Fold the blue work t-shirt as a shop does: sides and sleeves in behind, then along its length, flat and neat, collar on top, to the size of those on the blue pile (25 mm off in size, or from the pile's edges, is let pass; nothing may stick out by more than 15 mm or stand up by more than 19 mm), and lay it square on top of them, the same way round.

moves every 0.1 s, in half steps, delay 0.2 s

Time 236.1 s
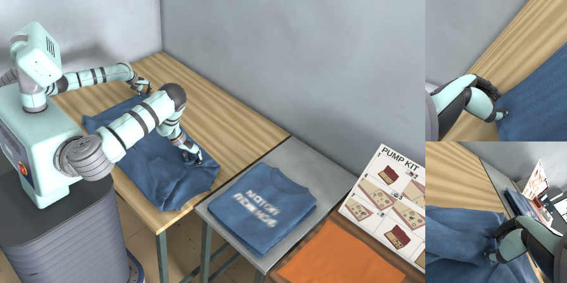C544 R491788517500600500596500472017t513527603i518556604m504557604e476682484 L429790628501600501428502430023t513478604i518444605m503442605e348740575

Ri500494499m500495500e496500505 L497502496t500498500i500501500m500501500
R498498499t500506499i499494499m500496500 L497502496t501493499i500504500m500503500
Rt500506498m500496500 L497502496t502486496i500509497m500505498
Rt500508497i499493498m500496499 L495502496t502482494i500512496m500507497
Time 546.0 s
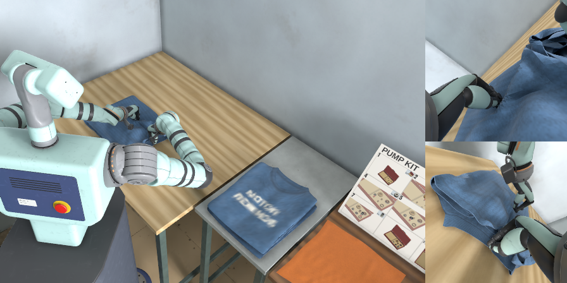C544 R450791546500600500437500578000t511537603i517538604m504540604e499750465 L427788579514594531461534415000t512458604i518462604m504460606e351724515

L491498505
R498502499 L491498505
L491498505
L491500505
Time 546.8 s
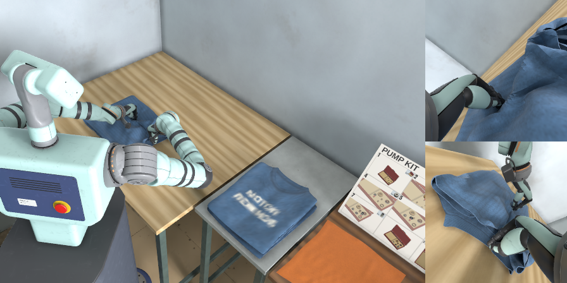C544 R450791546500600500437500578000t511537603i517538604m504540604e499750465 L424789582514594531461534415000t512458604i518462604m504460606e350724515

L490498506
L490500506
L491498505
L491498505
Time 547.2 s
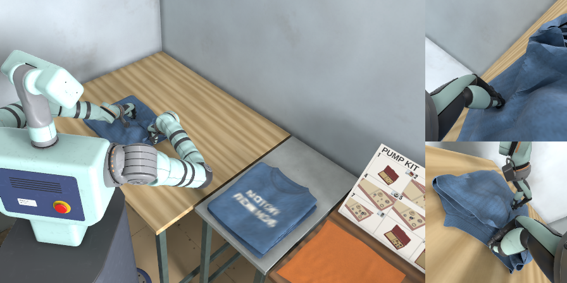C544 R450791546500600500437500578000t511537603i517538604m504540604e499750465 L422789583514594531461534415000t512458604i518462604m504460606e349724515

L492498503
hold
hold
hold
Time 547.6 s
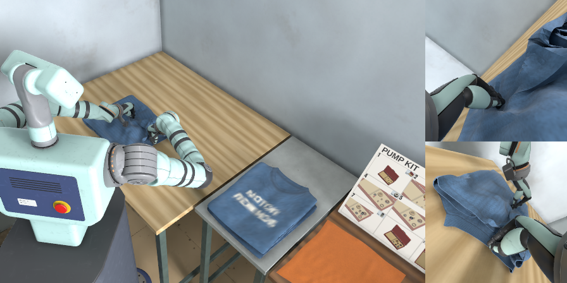C544 R450791546500600500437500578000t511537603i517538604m504540604e499750465 L421789584514594531461534415000t512458604i518462604m504460606e348724515

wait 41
R499496497t504516492i498489494 L498496499
R500488496t503507496i500497498m500502499 L498492499
R502474496t502491501i501512502m500513501 L496486498
R503460495500502500500t501480502i500521501m500523503 L495480496
R504456493t501480502i500519501m500518502 L495474493
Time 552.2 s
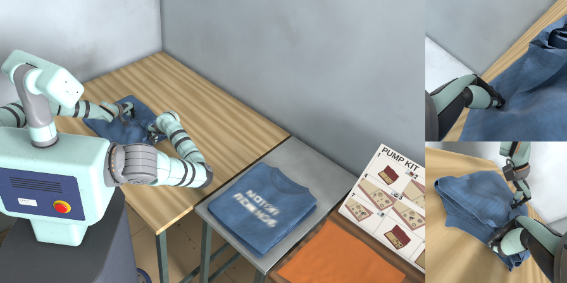C544 R450788546500600500437500578000t512537603i519542605m504543604e501750465 L421788585514594531461534415000t512458604i518462604m504460606e347723516

R501456494502504501500i499514500m500511500 L493470492
R501460498500512504500 L491470491
R501464503497522505500 L489472490498500499500
R502466505497526505500 L486472487497498501500
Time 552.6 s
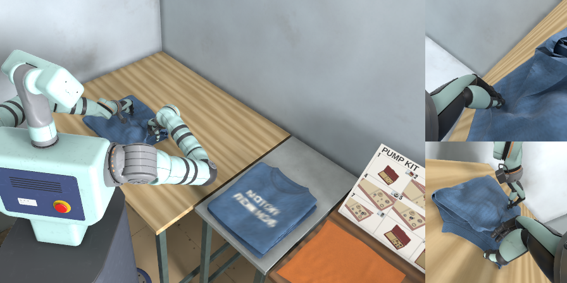C544 R451779545499600500441499581030t513518605i518561606m503561606e504746465 L419782583514594531461534415000t512458604i518462604m504460606e343720517

R503468508496528507500 L482472482497498501500t501505500i500497501m499498499
R505470512496530507500 L477472473496498500500t500505500i501496501e471476508
R507474512496532507500 L474472467495496502500m499498500
R506478514498534508500 L469476463494496504500t500503500i501499501m499500500
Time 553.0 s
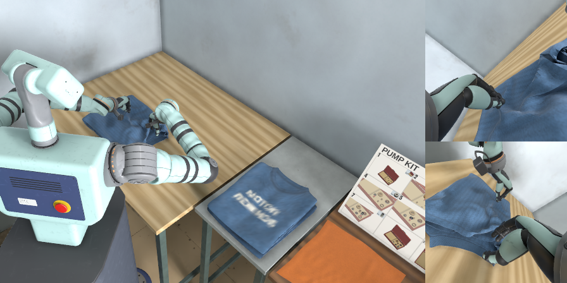C544 R452773547493600498461499592032t513517604i518562606m503562606e504745467 L416776579513595529462532413000t511459603i518460605m503458606e337715519

R505484516498536508500 L468478460495498502500t500501499i501500500
R505490513498534508500 L468480457495498502500
R505494513498534508500 L468484457495496502500t499501500i501499500
R505498513501534507500 L471488459495496502500t499502500e472486497
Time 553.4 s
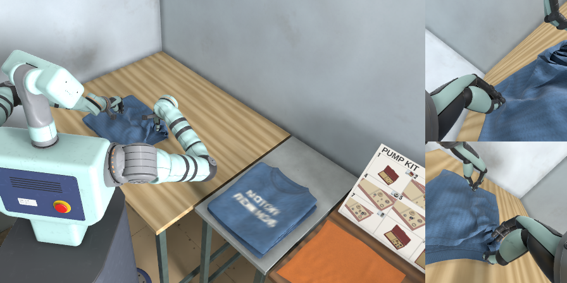C544 R453770550487599498483499599032t513517605i518562606m503562606e503745468 L410772572511596527463529412000t511459602i519460604m502458606e330712519

R503498513502534505500 L475492461495496502500i501498501
R500498513502532505500 L478494463495494502500
R500498513502530505500 L478494463495494502500
R500496513502526505500 L479494465496494503500
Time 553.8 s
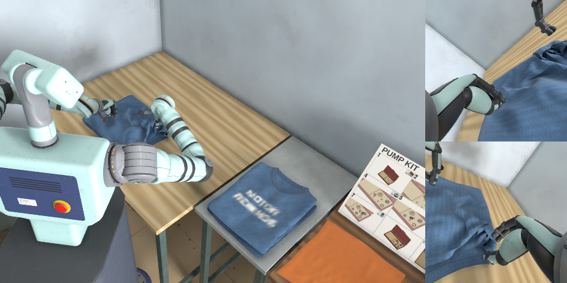C544 R454770554482598503510499600032t513517605i518562606m503562606e500747469 L404770563509597524466525409000t511460601i520460604m502459605e323710518

R498496513502524505500 L482496469496494503500
R499496511502522505500 L486496471497496501500i501498501
R498496508501520503500 L486496473497496501500t498502500
R499498506501516503500 L488496479497496501500
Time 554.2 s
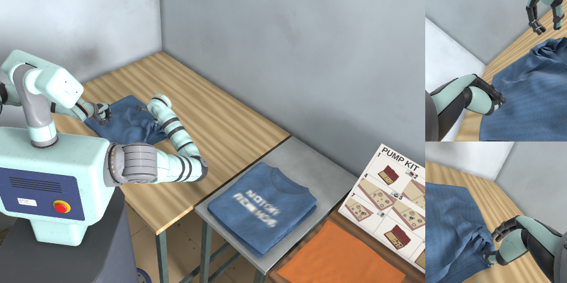C544 R454770558477597508531500595032t513517605i518562606m503562606e495750471 L400770555507597521470523407000t511460601i520460605m502459605e318710517

R497498505501512503500 L492498485e497494501
R498496504502508501500 L495498488
R499496502500504500500 L497498492499498502500
R500498500500502500500 L498496495t498501500
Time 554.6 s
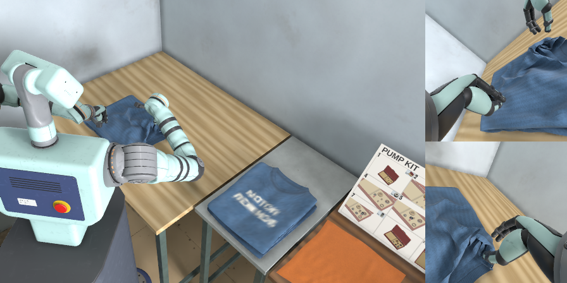C544 R454770559477597510540500591032t513517605i518562606m503562606e492750472 L398770552506598521471521407000t511460601i521458605m502459605e317710516

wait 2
R499496497 Li500501500
Rt500498500i500502500m500502500
R499496497503500499500t500492500i500508500m500508500
R499498497504502500500t500487500i500513500m500513500
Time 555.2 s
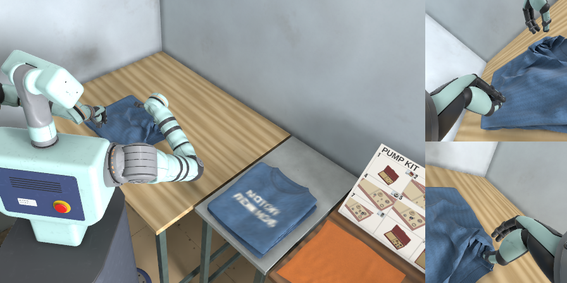C544 R454770560477597511542500591032t513517605i518562606m503562606e492751473 L397770551506598520472521406000t511461601i521459605m502459605e317709516

R499498497509504500500t500488500i500512500m500512500
R499500497513504500500 Li499500500
R499504497515506501500
R498508499518506500500
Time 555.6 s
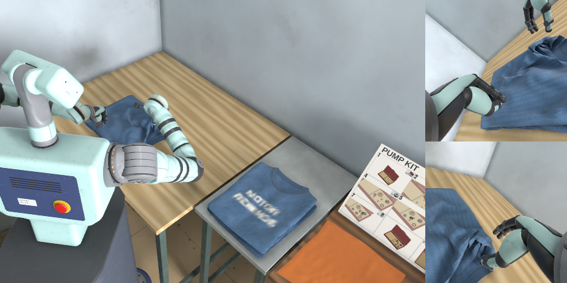C544 R454770560477596516543495590056t512505605i518574606m503574606e492752470 L397770551506598520472521406000t511461601i521459605m502459605e317709516

R497512501521506499500
R495516502521508499500
R494522504516508499500
R495526506513504500500
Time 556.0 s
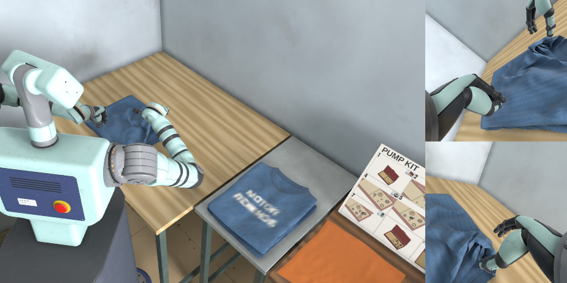C544 R454773561479593531548483586060t512503605i518576606m503576606e491756465 L397770551506598520472521406000t511461601i520459605m502459605e317709516

R492530507509502500500
R491532509
R492526507
R494516504
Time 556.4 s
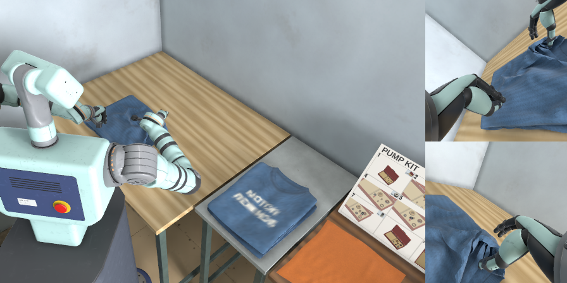C544 R453778563480590539550476583060t512503605i518576606m503576606e489758464 L397770551506598520472521406000t511461601i520459605m502459605e317709516

R497506501
hold
hold
hold
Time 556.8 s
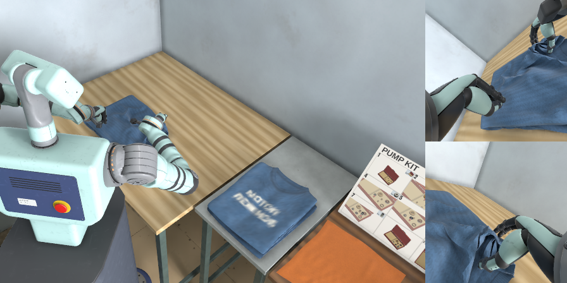C544 R451783564480590539550475583060t512503605i518576606m503576606e488759464 L397770551506598520472521406000t511461601i520459605m502459605e317709517

hold
R500496500
R502496501501500503500
R504496502
R507498504503500504500
R508496506504500506500
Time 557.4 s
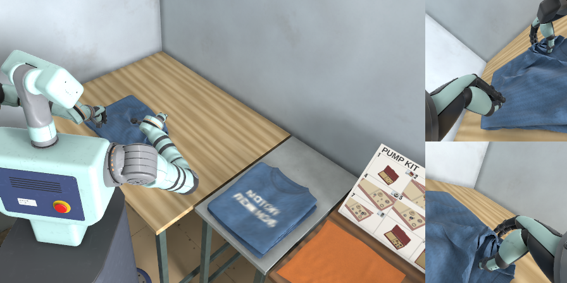C544 R452783565479590539551476583060t512503605i518576606m503576606e488759464 L397770551506598520472521406000t511461601i520459605m502459605e317709516

R510496507504500506500
R513498509505500507500
R515498510507500508500
R516498512506500510500
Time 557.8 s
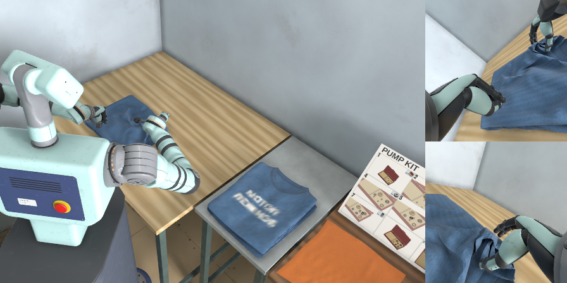C544 R454783567475588541552476582060t512503605i518576606m503576606e489758464 L397770551506598520472521406000t511461601i520459605m502459605e317709516

R518498513506500510500
R518498513506500510500
R520498514506500510500
R520496514508500511500
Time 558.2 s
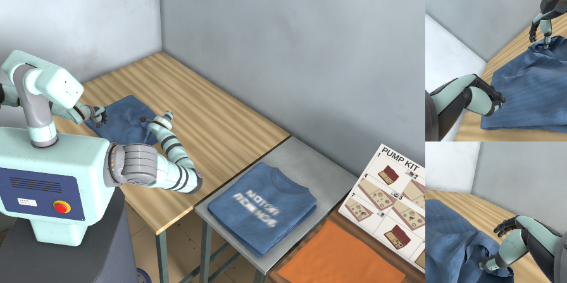C544 R457783570469583545553476581060t513503605i518576606m503576606e491757464 L397770551506598520472521406000t511461601i520459605m502459605e317709516

R519498512508500511500
R519498512506500510500
R519498512505502507500
R517498511505502507500
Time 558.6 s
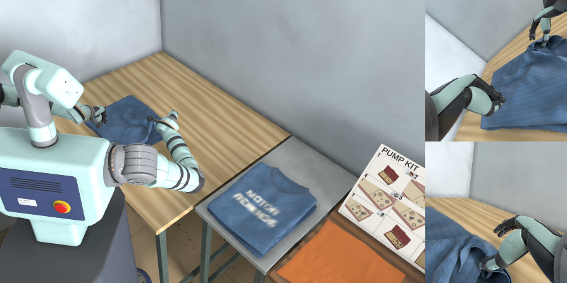C544 R462783574461578550555476580060t513503605i518576606m503576606e493756464 L397770551506598520472521406000t511461601i520459605m502459605e317709516

R516498508505500507500
R513498506505500504500
R509498504505500504500
R505498503e504494506
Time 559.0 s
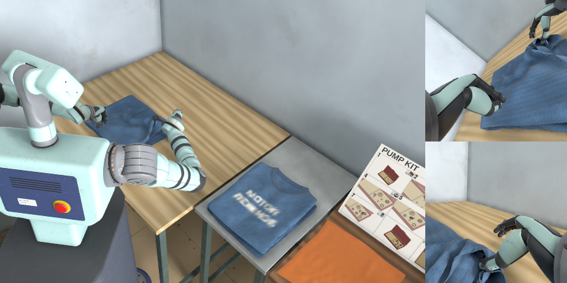C544 R466784576458574553557476579060t513503605i518576606m503576606e494755464 L397770551506598520472521406000t511461601i520459605m502459605e317709516

R504498502e504494506
Re500496504
hold
hold
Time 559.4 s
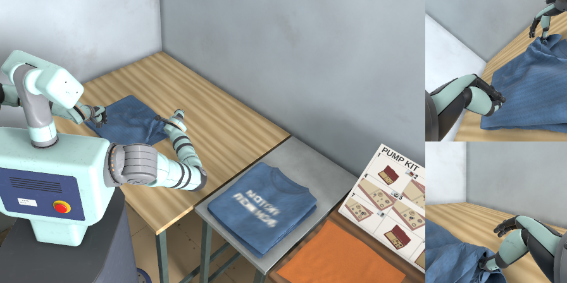C544 R467784577457573554557476578060t513503605i518576606m503576606e495754465 L398770551506598520472521406000t511461601i520459605m502459605e317709517

R499496497
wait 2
R497496496t500503500i500499500m500497500
R496498494i499500500m500499500
R495498493t500510500i500495500m500497499
R495498493t500504500i500497500m500496500
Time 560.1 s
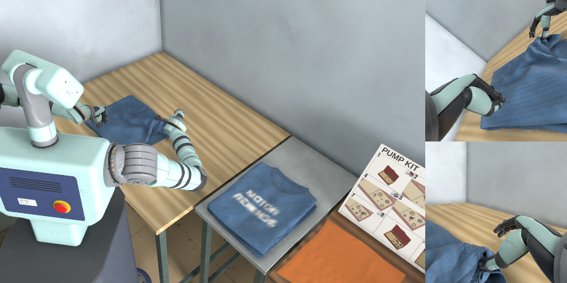C544 R466784577457573554557476578057t513505605i518575606m503574606e495755464 L398770551506598520472521406000t511461601i520459605m502459605e317709516

R496498494t500504500i500497500m500495500
R496498494t500504500i500497500m500495500
R496498494m500495500
R496498494t500504500i500494500m500495500
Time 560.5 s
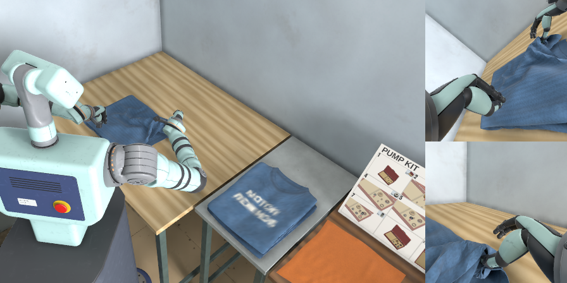C544 R466784576457573554557476578048t513510605i518572606m503570605e494755463 L398770551506598520472521406000t511461601i520459605m502459605e317709516

R495496493t500503500m500495500
R495496493t500504500i500494500m500495500
R496498494i500495500m500495500
R496498494t500504500i500494500m500495500
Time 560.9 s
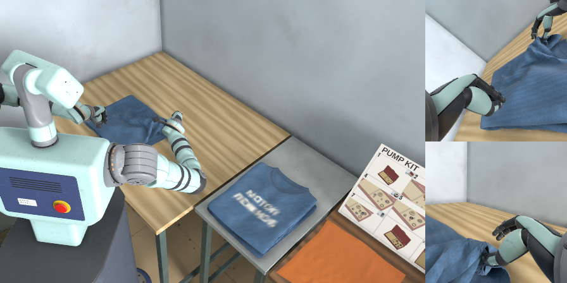C544 R465784575457572554557476578037t513514605i518566606m504564605e494756462 L398770551506598520472521406000t511461601i520459605m502459605e317709516

R496498494t500504500i500494500m500495500
R496498494t500504500i500493500m500495500
R495498493t500505500i500493500m500495500
R495498493t500505500i500493500m500495500
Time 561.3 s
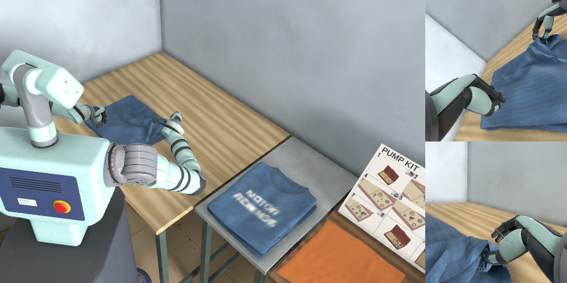C544 R464785574457573554557476578027t513519605i518559606m504558605e494757461 L398770551506598520472521406000t511461601i520459605m502459605e317709516

R496498494t499505500m500495500
R496498494t499505500i500494500m500495500
R496498494t500505500m500495500
R496498494t500505500i500494500m500494500
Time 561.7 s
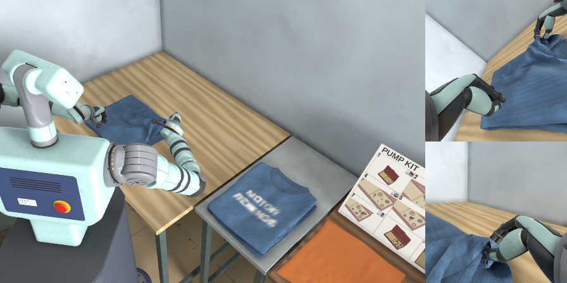C544 R464785573457572554557476578015t513524605i518552606m504552605e494757460 L397770551506598520472521406000t511461601i520459605m502459605e317709516

R495498493t500505500i500493500m500494500
R496498494t500506500i500493499m500494500
Rt500506500i500492498m500494500
R499496497t500506500i500493498m500494500
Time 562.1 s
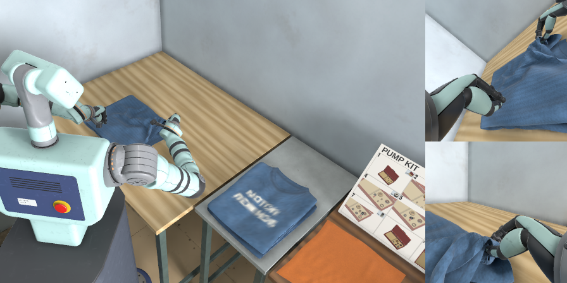C544 R463785572457573554557476578004t513529605i518546606m504546606e493758460 L397770551506598520472521406000t511461601i520459605m502459605e317709516

Rt500507499m500494499
Rt500509497m500496498
Rt501519494i498489496m501492496
Rt502526489i497484492m501490494
Ri497483492
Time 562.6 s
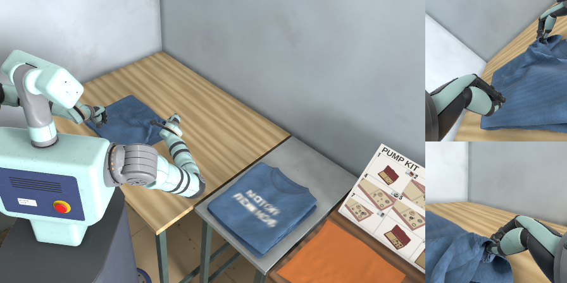C544 R463785571457573554557476578000t513531606i518543606m504542607e494758459 L398770551506598520472521406000t511461601i520459605m502459605e317709516

Rt502526489
Ri497485493
hold
hold
R499496497501500503500
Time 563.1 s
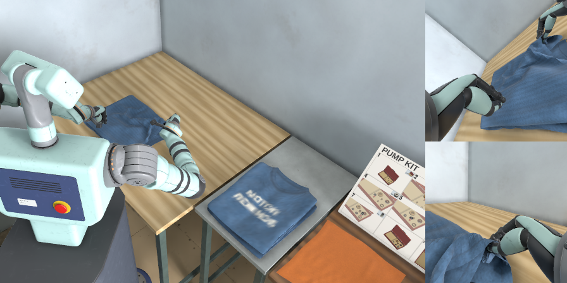C544 R463785571457573554557476578000t512533605i519541605m503541606e494758460 L398769551506598520472521406000t511461601i520459605m502459605e317709516

hold
R503494495502502505500
R505494494503502508500
R508494493502500510500
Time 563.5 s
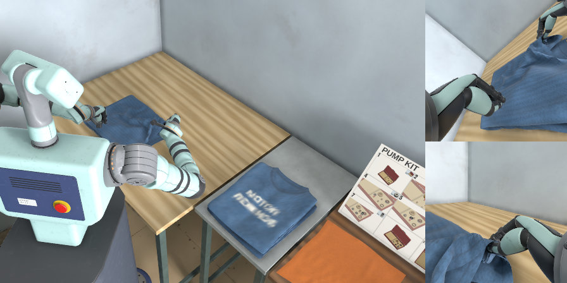C544 R463785571456572554558476578000t512533605i519541605m503541606e494758459 L397770551506598520472521406000t511461601i520459605m502459605e317709516

R512494490501500512500
R513496486503500513500
R512496484505500513500
R514496485505502513500
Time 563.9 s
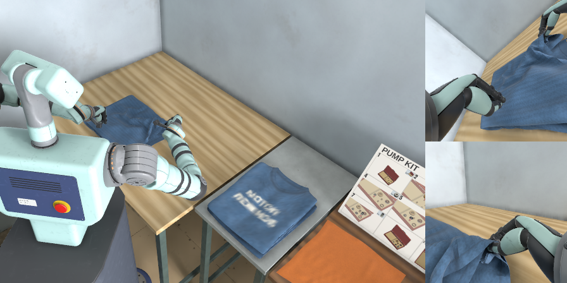C544 R465784570451568555560480578000t512533605i519541605m503541606e495758457 L397770551506598520472521406000t511461601i520459605m502459605e317709516

R514498485503502513500
R512500484504502511500
R512500484505502509500
R509498487503502508500
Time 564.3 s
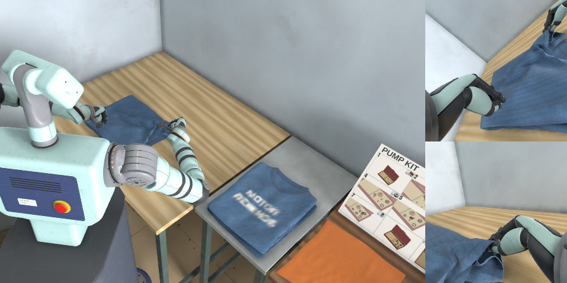C544 R468784567445561557562484576000t512533605i519541605m503541606e497759453 L398770551506598520472521406000t511461601i520459605m502459605e317709516

R506498492
R503498495
hold
hold
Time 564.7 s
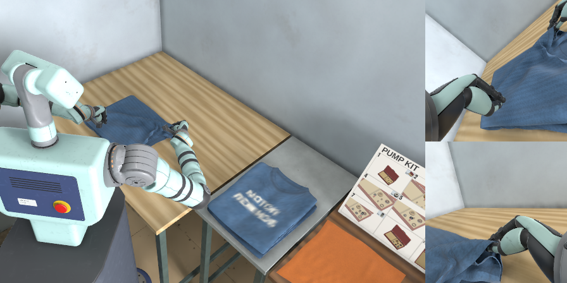C544 R470784565443557559564486575000t512533605i519541605m503541606e498759449 L398770551506598520472521406000t511461601i520459605m502459605e317709516

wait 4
R498492499
R496486503499500497500
R495478506495500496500e510486516
R492472507495500493500e512482521
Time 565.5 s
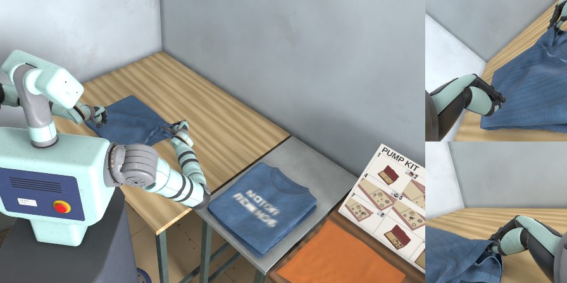C544 R470783565443557559564486575000t512533605i519541605m503541606e498759450 L398770551506598520472521406000t511461601i520459605m502459605e317709516

R490466511492500489500
R486458515490500488500
R482456518488500488500
R478454523489500486500
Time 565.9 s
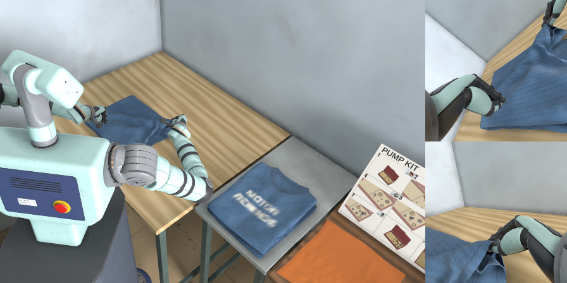C544 R468777568448565555563486576000t512533605i519541605m503541606e500755455 L398770551505598520472521406000t511461601i520459605m502459605e317709516

R472454524487500485500
R469458527487498485500
R465460530488498483500
R463462531488498483500
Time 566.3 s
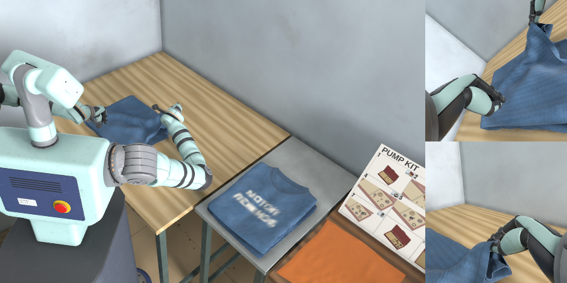C544 R463769572454574550562486577000t512533605i519541605m503541606e499751463 L398770551505598520472521406000t511461601i520459605m502459605e317709516

R461464530487498485500
R459468529487498485500e466468559
R460472527489498486500e465470554
R463478524493500488500e464474547
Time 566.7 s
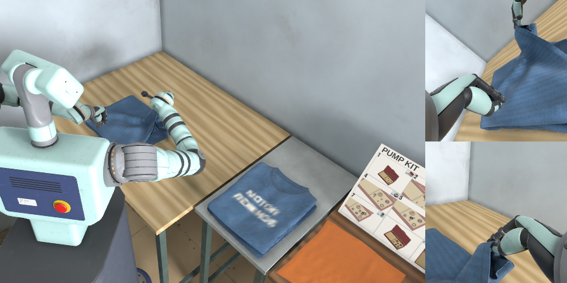C544 R454762580464584540558486580000t512533605i519541605m503541606e492744479 L397770551505598520472521406000t511461601i520459605m502459605e317709516

R469482523494500490500e465478539
R474486516495498493500
R482490509496498494500
R490492506
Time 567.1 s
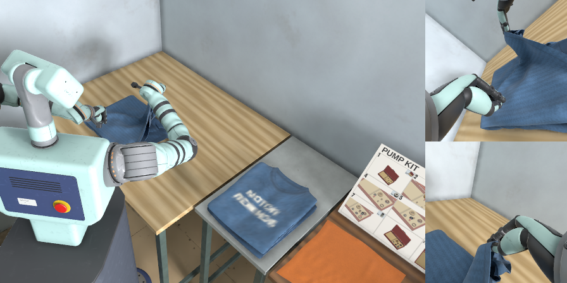C544 R447759586471589535556486581000t512533605i519541605m503541606e484740488 L397770551506598520472521406000t511461601i520459605m502459605e317709517

hold
hold
R499496497
hold
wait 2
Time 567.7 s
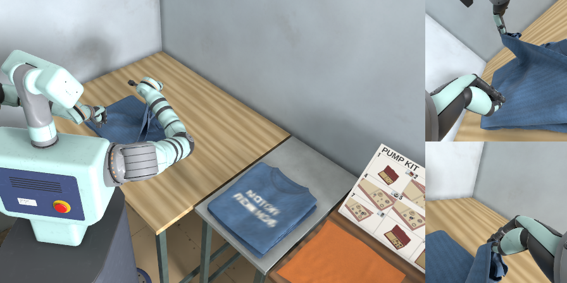C544 R446758587472589535556486582000t512533605i519541605m503541606e483739489 L397770551506598520472521406000t511461601i520459605m502459605e317709516

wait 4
R502500496
R507502495501502503500
R511506492503500504500
R516512490505500507500
R522518486506500510500
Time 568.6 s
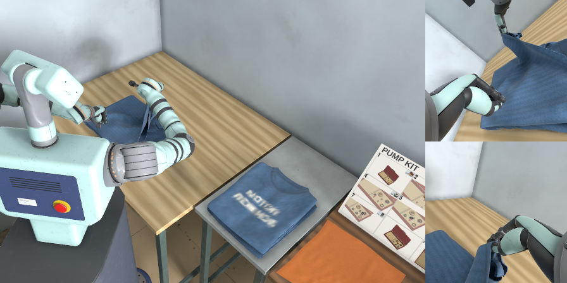C544 R447759586471589535557486581000t512533605i519541605m503541606e483739488 L397770551506598520472521406000t511461601i520459605m502459605e317709516

R528522485508500511500
R529524486510500512500
R530528484511500514500
R530530484510500516500
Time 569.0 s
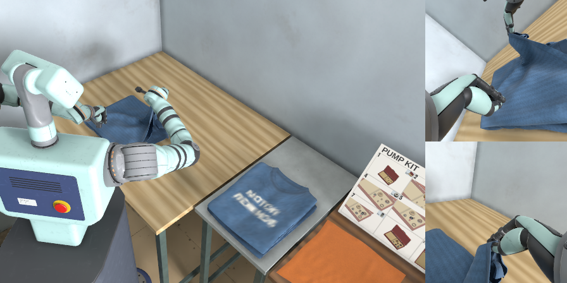C544 R452764584465585540558486581000t512533605i519541605m503541606e488743483 L397770551506598520472521406000t511461601i520459605m502459605e317709516

R530532484510500516500
R529532486513500515500e520514468
R528530489513498515500
R523530489513496515500
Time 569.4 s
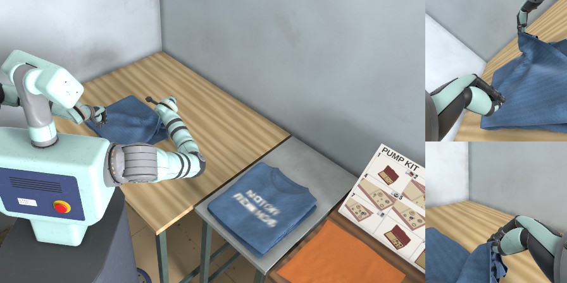C544 R460772581454575547559486579000t512533605i519541605m503541606e495748473 L397770551506598520472521406000t511461601i520459605m502459605e317709516

R523530489511498514500
R521528490509498513500
R519526494508498511500
R514524494505500507500
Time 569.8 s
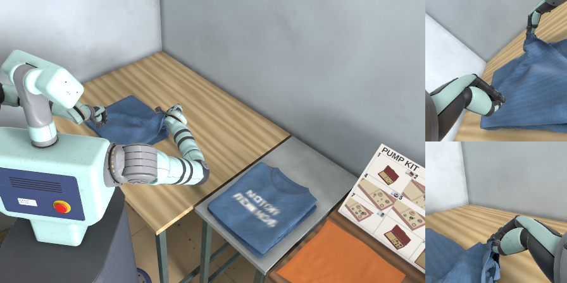C544 R464778579446567552559486579000t512534605i519541605m503541606e497750468 L398770551506598520472521406000t511461601i520459605m502459605e317709516

R510520494505500504500
R507514495
R504506495502500501500
R502502496
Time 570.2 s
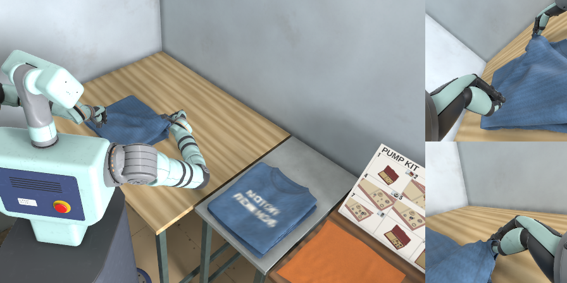C544 R467784578442562554559486579000t512534605i519541605m503541606e497752465 L398770551506598520472521406000t511461601i520459605m502459605e317709516

hold
R498496499
hold
hold
hold
